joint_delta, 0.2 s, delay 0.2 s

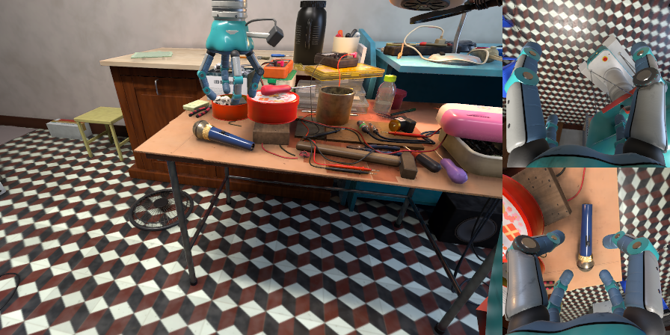R joints 63 66 -42 91 78 -94 -30, 547 -374 116, 2 1 -100, 43 90 2, 65, tips 0 -43 123, 35 0 122, 0 35 122, -35 0 122. L joints 143 24 -81 69 -52 97 -12, 414 -67 422, 0 0 -100, 0 -100 0, 126, tips 0 73 123, 73 0 123, 0 -73 123, -73 0 123. Torso joints 160. Camera 148 -61 251, 63 -58 -52, -68 -73 0

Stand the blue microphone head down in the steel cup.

R494463485457471528505505t500501500i507500501m500507501r493500501 L500500500501500500500500
